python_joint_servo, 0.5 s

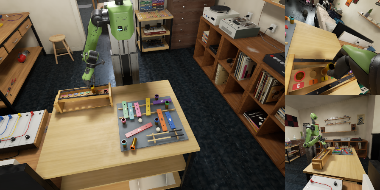R joints -7 26 135 -100 46, 395 -288 177, 0 0 -100, 81 -59 0, 14, tips 16 27 124, 15 67 125, 7 45 63, -10 44 56. Torso joints 803. Base. Camera 1441 -64 981, -73 11 -68, 18 98 -3
arm.servo_j([-0.121, 0.447, 2.355, -1.738, 0.804])
arm.gripper.move(0.014)
arm.move_thumb(0.016, 0.027, 0.124)
arm.move_index(0.015, 0.067, 0.125)
arm.move_middle(0.007, 0.045, 0.063)
arm.move_ring(-0.010, 0.044, 0.056)
torso.move(0.803)
base.move(0.000, 0.000, 0.000)

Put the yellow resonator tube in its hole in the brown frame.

arm.servo_j([-0.142, 0.446, 2.333, -1.688, 0.794])
arm.gripper.move(0.000)
arm.move_thumb(0.020, 0.067, 0.105)
arm.move_index(0.023, 0.027, 0.105)
arm.move_middle(0.007, 0.044, 0.063)
